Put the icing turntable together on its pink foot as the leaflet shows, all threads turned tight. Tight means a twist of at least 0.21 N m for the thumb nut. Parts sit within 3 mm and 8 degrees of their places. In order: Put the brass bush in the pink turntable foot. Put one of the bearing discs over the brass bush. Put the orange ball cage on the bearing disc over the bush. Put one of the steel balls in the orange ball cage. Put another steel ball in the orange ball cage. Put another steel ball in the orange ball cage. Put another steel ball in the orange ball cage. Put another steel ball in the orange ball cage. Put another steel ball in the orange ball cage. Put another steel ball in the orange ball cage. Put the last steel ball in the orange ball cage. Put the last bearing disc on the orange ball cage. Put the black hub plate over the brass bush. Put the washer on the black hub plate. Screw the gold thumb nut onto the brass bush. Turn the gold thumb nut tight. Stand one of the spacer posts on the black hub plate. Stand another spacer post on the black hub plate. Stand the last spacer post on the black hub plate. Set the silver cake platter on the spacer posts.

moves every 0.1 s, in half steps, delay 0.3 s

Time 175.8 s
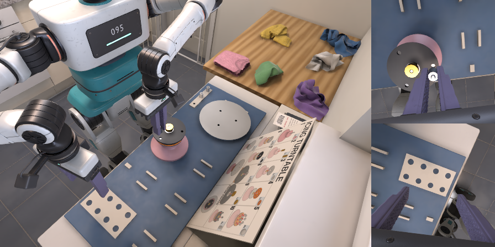C551 R443644309500600500410500544090e371595314 L487648359500600501439501421016e520568424

L499518502
L498532503
L498532503
L499524502
L502518501
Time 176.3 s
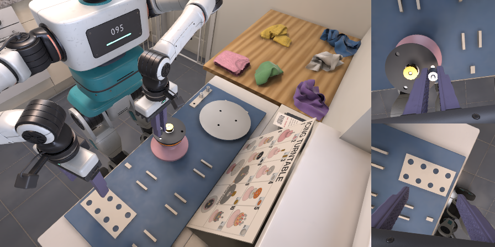C551 R443644309500600500410500544090e371595314 L487651359500600500439500421016e521569424

L500514500
L500512500
L500512500
hold
hold
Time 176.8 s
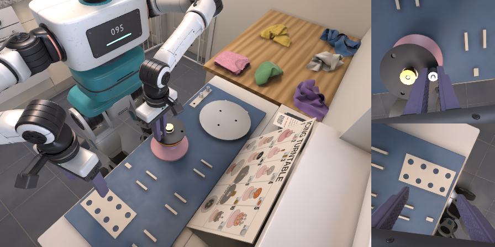C551 R443644309500600500410500544090e371595314 L487656359500600500439500421016e521572424

hold
L500502500500500500514
hold
hold
hold
L500482500
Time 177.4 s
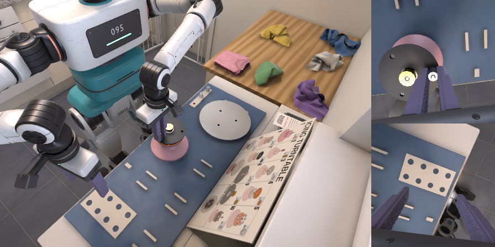C551 R443644309500600500410500544090e371595314 L487657359500600500439500421017e522573423

L500450500
L507424508500500500506
L513414525
L526438548e527462551
L540484573e544476567
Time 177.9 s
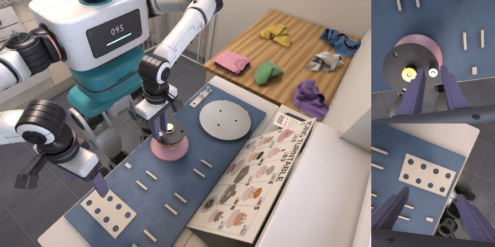C551 R443644309500600500410500544090e371595314 L487650359500600500439500421036e521571424

L549520588e557494577
L552534593e558504582
L551538592e552508583
L549538591
L551538592
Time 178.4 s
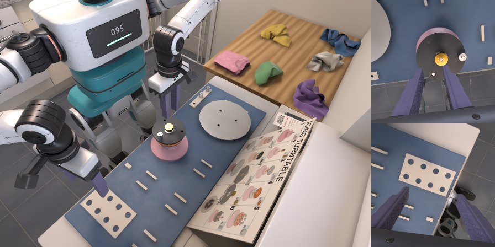C551 R443644309500600500410500544090e371595314 L497643376500600500439500421036e531563439

L551538592
L551536592e528520595
L549536591e521520597
L549536591e516526601
L551538592e510534606
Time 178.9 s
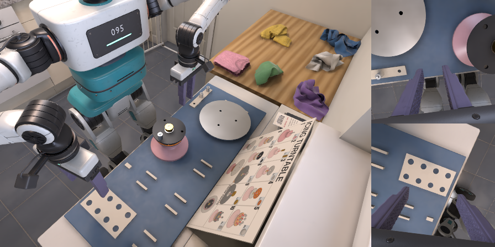C551 R443644309500600500410500544090e371595314 L510654402500600500439499421036e543568464

L549538591e501540604
L549538588e492540602
L539540570e489536580
L524542544e493528545
L511534521e498516516
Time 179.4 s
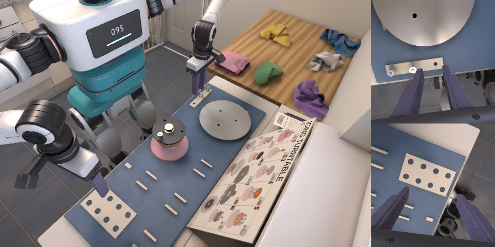C551 R443644309500600500410500544090e371595314 L524664426500600500439499421036e547576493

L505516506
hold
hold
hold
L500518500
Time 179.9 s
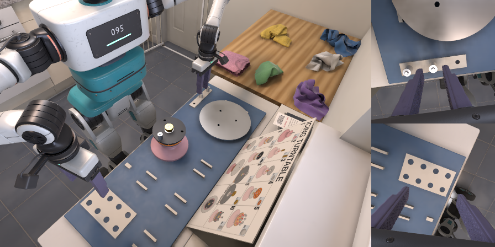C551 R443644309500600500410500544090e371595314 L529672435500600500439500421036e545583505

L500536500
L500540500e506530495
L500534500
L500522500
L500510500
hold
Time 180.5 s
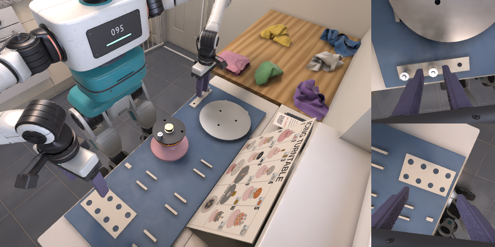C551 R443644309500600500410500544090e371595314 L529678435500600501439500421036e546586504

L500502500
L500500500500500500472
hold
hold
hold
hold
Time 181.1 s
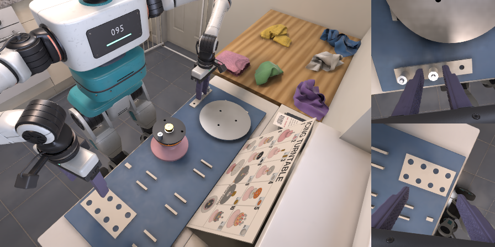C551 R443644309500600500410500544090e371595314 L529681435500600501439500421036e547588503

hold
L500496497
L499470494
L495442486
L486438459
